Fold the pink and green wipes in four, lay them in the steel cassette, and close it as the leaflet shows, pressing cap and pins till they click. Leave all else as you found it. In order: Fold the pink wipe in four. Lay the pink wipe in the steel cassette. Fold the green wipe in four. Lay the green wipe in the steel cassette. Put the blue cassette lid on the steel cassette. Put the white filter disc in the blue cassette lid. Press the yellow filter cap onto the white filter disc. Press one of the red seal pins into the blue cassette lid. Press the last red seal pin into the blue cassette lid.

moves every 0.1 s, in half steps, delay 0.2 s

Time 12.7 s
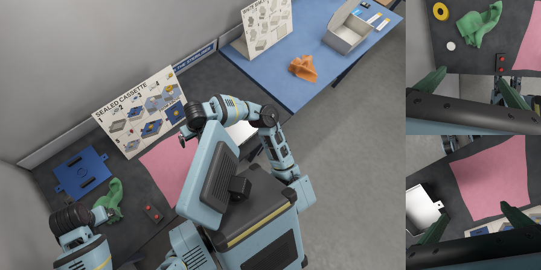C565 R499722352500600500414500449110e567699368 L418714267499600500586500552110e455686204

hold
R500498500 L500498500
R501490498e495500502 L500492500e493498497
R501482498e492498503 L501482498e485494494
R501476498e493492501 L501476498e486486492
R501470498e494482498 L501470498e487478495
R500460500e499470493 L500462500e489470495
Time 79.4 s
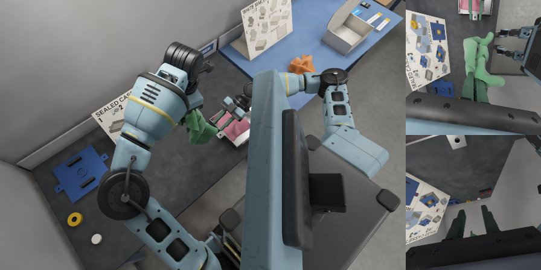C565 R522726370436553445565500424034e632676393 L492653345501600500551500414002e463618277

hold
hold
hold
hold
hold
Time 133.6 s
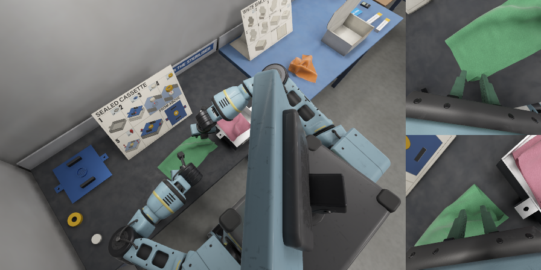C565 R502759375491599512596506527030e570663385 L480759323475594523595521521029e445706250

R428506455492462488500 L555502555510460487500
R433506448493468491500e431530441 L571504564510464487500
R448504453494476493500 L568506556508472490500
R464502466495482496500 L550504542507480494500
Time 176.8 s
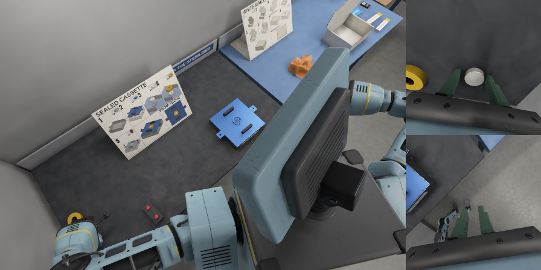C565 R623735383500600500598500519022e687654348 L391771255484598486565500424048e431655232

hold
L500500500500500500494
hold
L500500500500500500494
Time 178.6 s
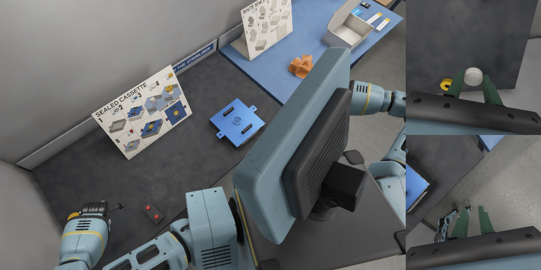C565 R623736383500600500598500519022e686654348 L412747274480598494530500405037e438643222

L595500585501534498500e469540550
L595498585501534498500e466548555
L594502582500534500500
L595500585502534501500
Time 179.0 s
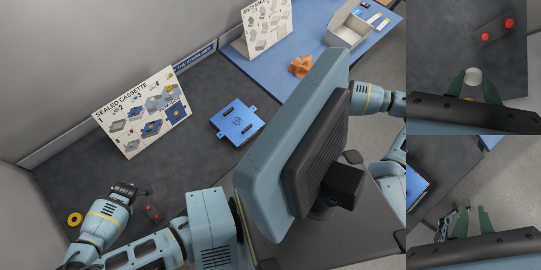C565 R623735383500600500598500519022e687654348 L433746292479598499505500400037e431651232

L595498585500534500500
L596500583500534500500
L596500583500532500500
L596500581501532498500
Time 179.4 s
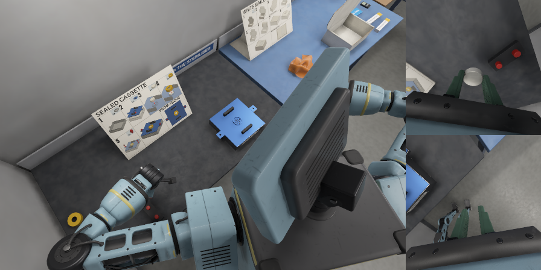C565 R623735383500600500598500519022e687654348 L451747308479598503483500402037e426662245

L597500579501534498500
L600498578502534501500e525566623
L600498578502534501500
L601498576500534500500
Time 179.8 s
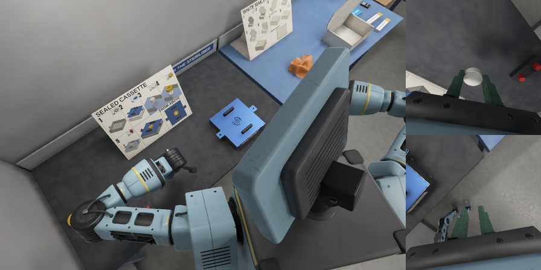C565 R623735383500600500598500519022e687654348 L472747325482598508459500409037e426680269

L604500573500534500500
L603498575502534501500
L603498575500534500500
L602498572500534500500
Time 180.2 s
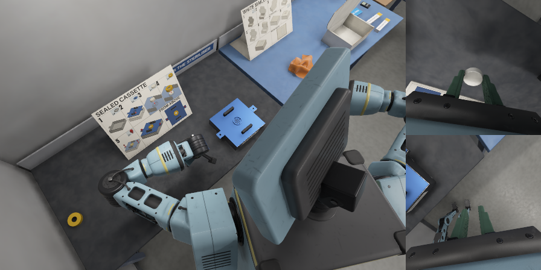C565 R623736383500600500598500519022e686654348 L494746341484598513437500422037e436691296

L602498572501534498500
L603498575503534499500
L604498573502534501500
L602498572500534500500
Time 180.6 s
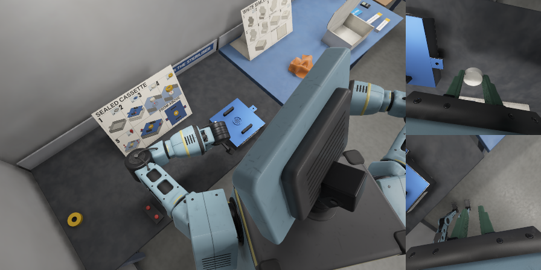C565 R623735383500600500598500519022e686654348 L516746357488598516420500440037e453696317

L601498574501534498500
L599498574501532498500
L594498567503530499500
L576500553503526499500
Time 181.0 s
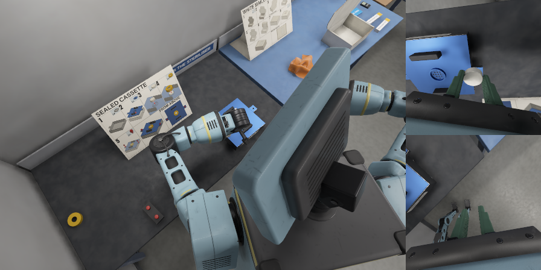C565 R623735383500600500598500519022e686654348 L538746373492598518407500463037e473695331

L551500538503518499500
L524500521
L506500507500502500500
hold
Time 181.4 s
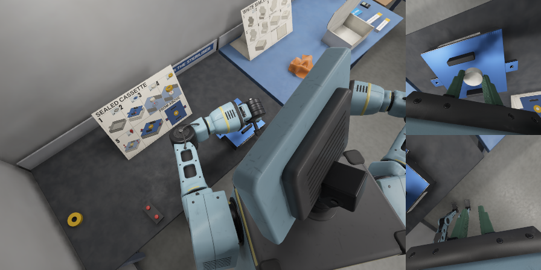C565 R623735383500600500598500519022e686654348 L556746385496598520402500481037e490693339

hold
L492514520
L485528541
L482536549
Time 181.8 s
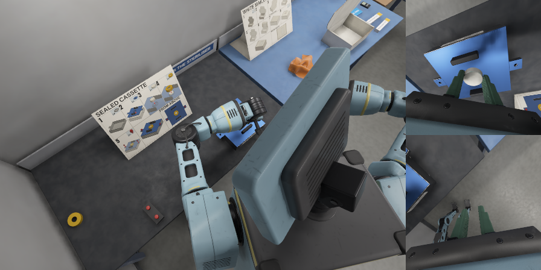C565 R623735383500600500598500519022e686654348 L556746386496598520402500482037e490693339

L484534545
L489530528
L496526509
L499522502
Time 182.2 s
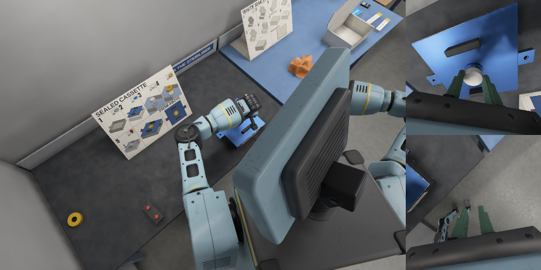C565 R623736383500600500598500519022e686654348 L552752395496598520402500481037e492694339

L500516500
L500510500
hold
hold
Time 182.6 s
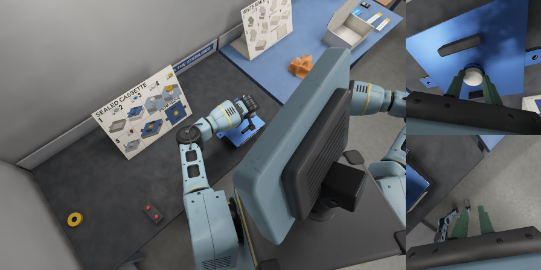C565 R623735383500600500598500519022e686654348 L552757396496598520402500481037e493696338

hold
L501502498
L501504498
hold
hold
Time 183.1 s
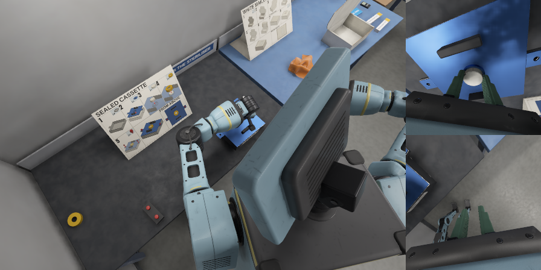C565 R623735383500600500598500519022e686654348 L552758396496598520402500481037e493697338

L500502500500500500540
hold
hold
hold
hold
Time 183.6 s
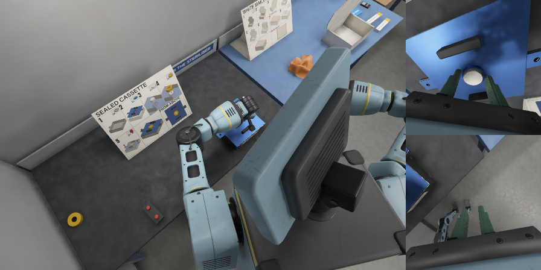C565 R623736383500600500598500519022e686654348 L552758396497598520402500481066e493697338

hold
L498486499
L493460495e484476508
L471446481500496500500
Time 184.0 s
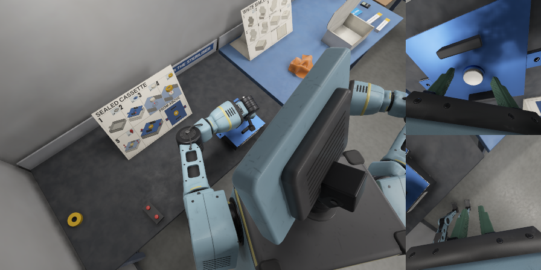C565 R623735383500600500598500519022e686654348 L552758396496598520402500481077e493696338

L435452458500488500500
L408468440498484499500
L395486430498484499500
L391498429498484499500
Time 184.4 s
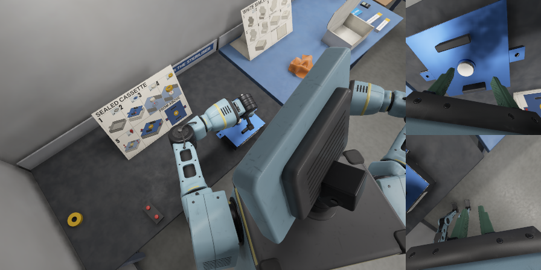C565 R623736383500600500598500519022e687654348 L545749391496598521403500478077e484693337

L389502428498482499500
L390502426498482499500
L390502426499482502500
L390502426499482502500
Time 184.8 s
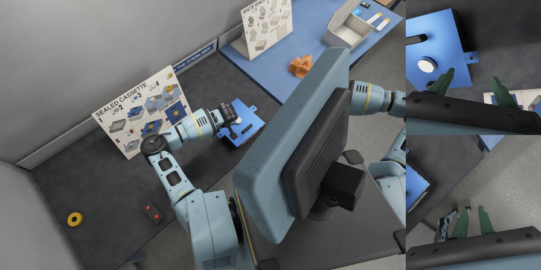C565 R623735383500600500598500519022e687654348 L522747377494598520406501466077e461693325

L389502428498482499500
L392502427498484499500
L392502427498484499500
L392502427498482499500
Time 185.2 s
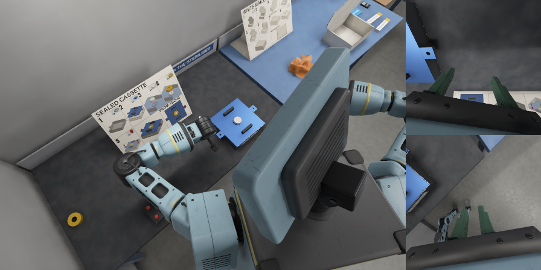C565 R623735383500600500598500519022e687654348 L499747361491598519411501454077e441690306

L391500429499482502500
L391500429499484502500
L392500427498484499500
L392500427498484499500
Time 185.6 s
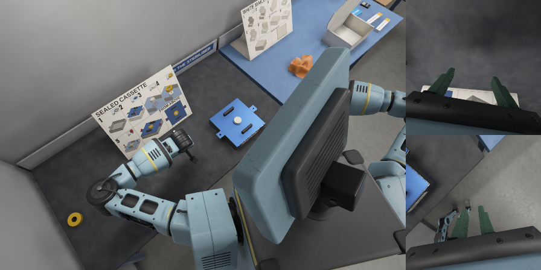C565 R623735383500600500598500519022e687654348 L475747346488598517418500443077e429683282

L392502427500484500500
L391502429500482500500
L391500429500482500500
L392500427500484500500e517448416
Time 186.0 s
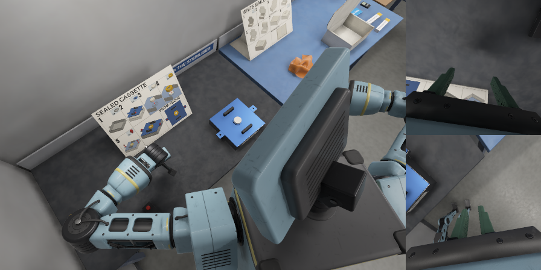C565 R623735383500600500598500519022e687654348 L452747330487598516425500434077e425670257

L392500427500484500500
L392500427500482500500
L392502427497482501500
L391500429497484501500e518476462
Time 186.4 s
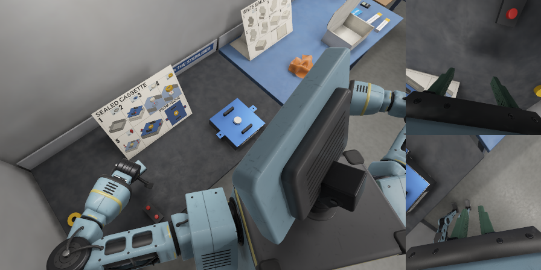C565 R623735383500600500598500519022e686654348 L428747315485598514434501425077e428658239

L392500427500484500500e516484467
L392500427500484500500e513488475
L392500427499482502500e509492484
L393502428499482502500e502502494
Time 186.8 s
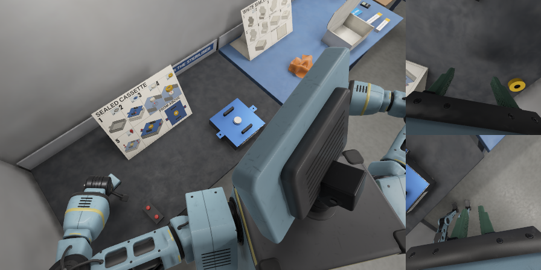C565 R623736383500600500598500519022e687655348 L405747299483598511444500417077e432653230

L393500430500480500500e498508499
L398516434500482500500e491520511
L409546438499484502500
L430560454499486502500
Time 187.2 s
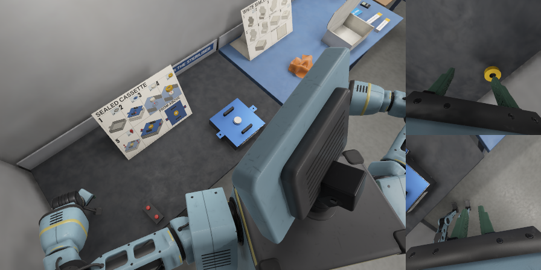C565 R623735383500600500598500519022e687654348 L381747284482598509456500410077e433653228

L458558472499490502500
L479542487499494502500
L493520497
hold
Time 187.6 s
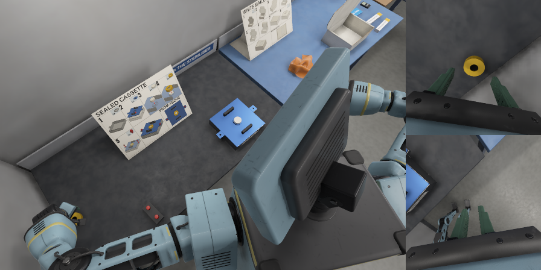C565 R623735383500600500598500519022e686654348 L366757273481598507465500406077e429659235

hold
hold
hold
L496522505
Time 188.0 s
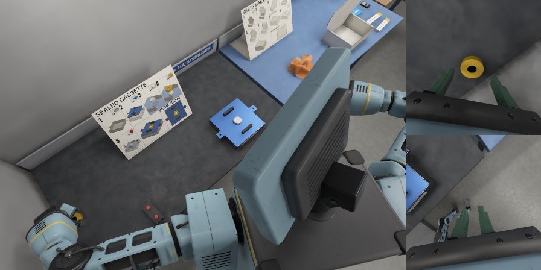C565 R623735383500600500598500519022e686654348 L365760273480598507466500406077e429661237

L494544510501500498500
L494552510
L496544505
L500526500
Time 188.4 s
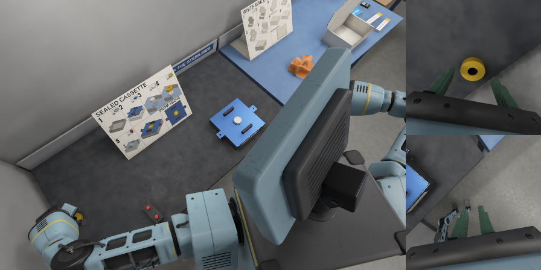C565 R623735383500600500598500519022e686654348 L364765274481598507466500406077e427664240

hold
hold
hold
hold
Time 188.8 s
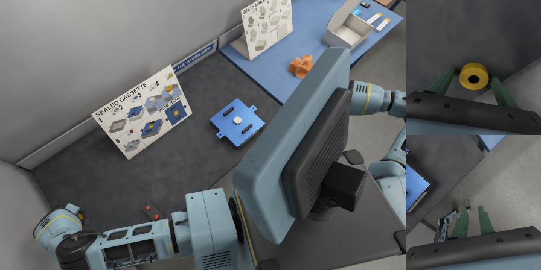C565 R623735383500600500598500519022e686654348 L364771274481598507467500406077e426667245

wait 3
L499502502
hold
L502500501
hold
L500500500500500500460
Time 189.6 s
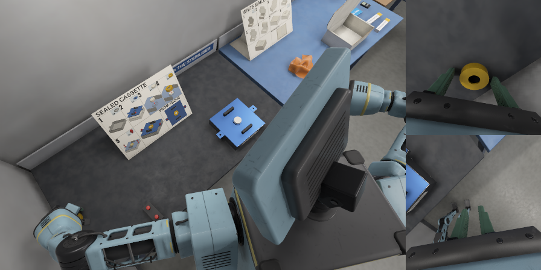C565 R623735383500600500598500519022e686654348 L364771275481598507466500406077e426667245

L500500500500500500460
L500500500500500500460
L500500500500500500460
L500502500500500500490
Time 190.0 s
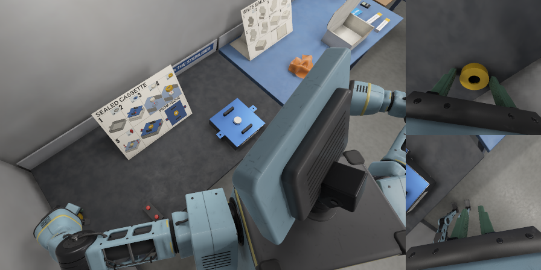C565 R623735383500600500598500519022e686654348 L364771275481598507467500406063e426667245

L500502500500500500490
L500502500500500500490
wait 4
L502482501500502500500
L505458504
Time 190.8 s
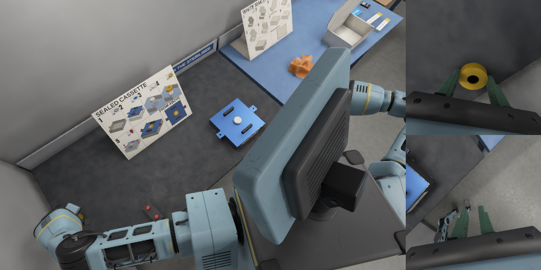C565 R623736383500600500598500519022e686654348 L364771275481598507467500406055e426667245

L514428508500506500500
L526412515500512500500
L549412527501514498500
L572428541501516498500
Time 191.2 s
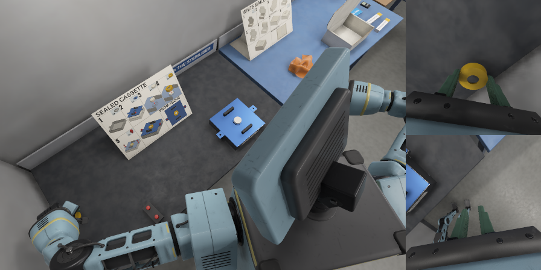C565 R623735383500600500598500519022e686654348 L366760276480598507463500407055e428662239

L591458553500518500500e519472465
L605484561500518500500
L610498563501516498500
L609500560501516498500
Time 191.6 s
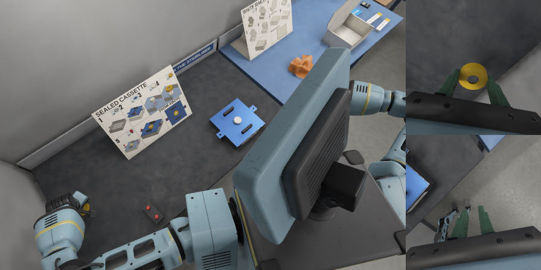C565 R623736383500600500598500519022e686654348 L382747285481598510452499412055e432653229

L610500563501516498500
L610500563501516498500e492512514
L608500562501516498500
L608500562500516500500
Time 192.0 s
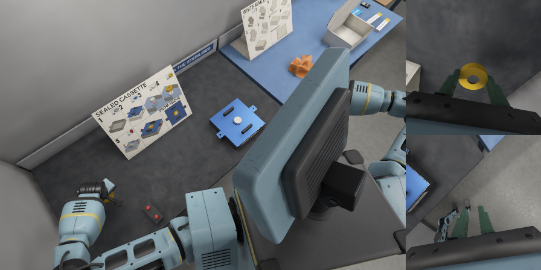C565 R623735383500600500598500519022e686654348 L406746298483598512442500419055e433651229

L609500560500516500500
L608500562501516498500
L608498562501516498500
L608498562500516500500
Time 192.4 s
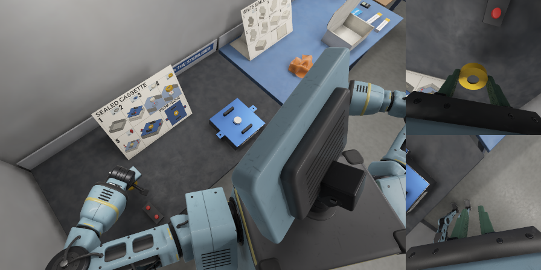C565 R623735383500600500598500519022e687654348 L432747313485598514431500427055e428658238

L609500560500516500500
L608500562500516500500
L608498562500516500500
L608498562500516500500e504558610
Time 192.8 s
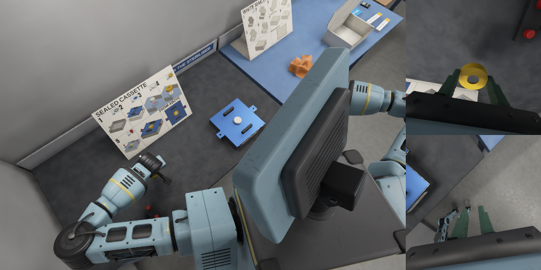C565 R623735383500600500598500519022e687654348 L456746326487598516423500436055e425669255

L609498560500516500500e516554617
L608498562500518500500e528552620
L609502560501516498500e539550620
L609500560501516498500
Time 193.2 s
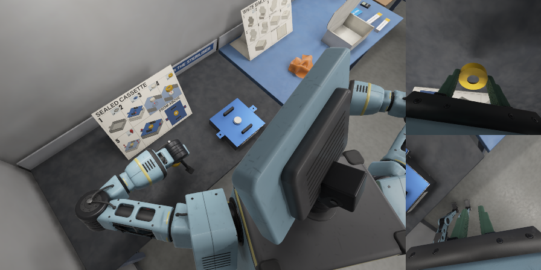C565 R623735383500600500598500519022e686654348 L477746338488598517417500444055e426679274

L609498560502516501500
L608496562502516501500
L609500560500516500500
L609500560500516500500
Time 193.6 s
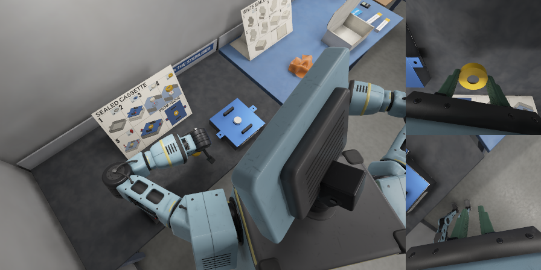C565 R623735383500600500598500519022e687654348 L500746351491598518411500455055e437689299

L609498560502516501500
L609498560502516501500
L609500560501516498500
L607498561501516498500
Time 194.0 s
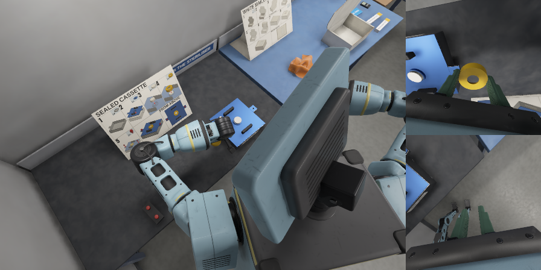C565 R623735383500600500598500519022e687654348 L524746364493598519406500466055e455694320

L604498558503516499500
L595498552503516499500
L578498543502512501500
L556500532500508500500
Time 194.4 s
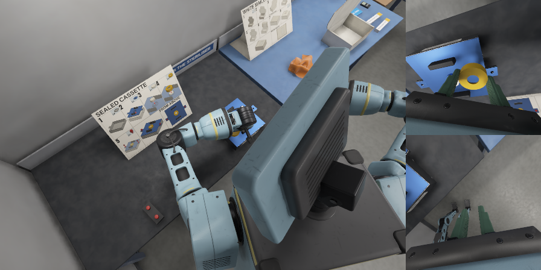C565 R623735383500600500598500519022e687654348 L547746376495598520403500477055e476694334

L527500518
L508500508501502498500
hold
hold
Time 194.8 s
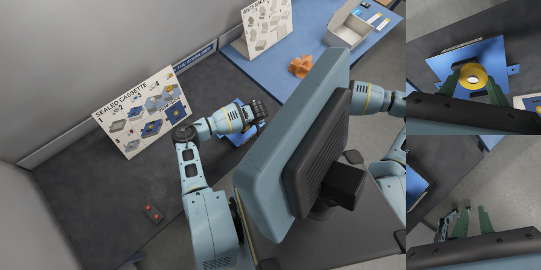C565 R623736383500600500598500519022e687654348 L557746382496598520402500482055e489693339

hold
hold
L492510520
L482520543
L478528558
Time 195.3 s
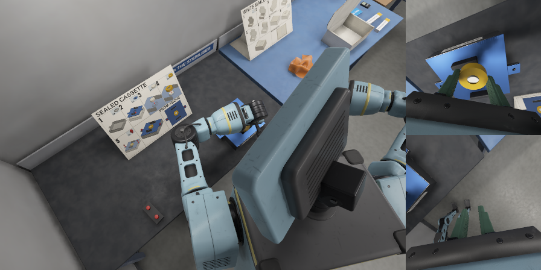C565 R623735383500600500598500519022e687654348 L557746382497598520402500482055e489693339

L480528559
L487528542
L493526523
L497524507
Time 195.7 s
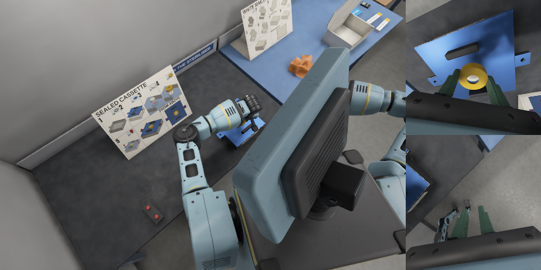C565 R623735383500600500598500519022e687654348 L553751393497598520402500482055e491694339

L499518502
L500516500
L500516500
L500518500
